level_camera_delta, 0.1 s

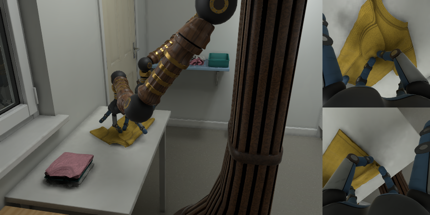R -96 665 1575, -1 100 1, 95 1 -31, 29, tips 0 -24 179, 143 0 160, 0 24 178, -140 0 163. L -215 686 1364, 0 100 0, -48 0 -87, 11, tips 0 16 179, 146 0 157, 0 -15 179, -144 0 159. Base. Camera 1521, 0 38 92, 100 1 0

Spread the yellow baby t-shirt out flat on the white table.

R500500500500500500501t500500500i504500496m500500500r494500494 L500504500500500500499t500500500i500500500m500500501r498500499 B500500500
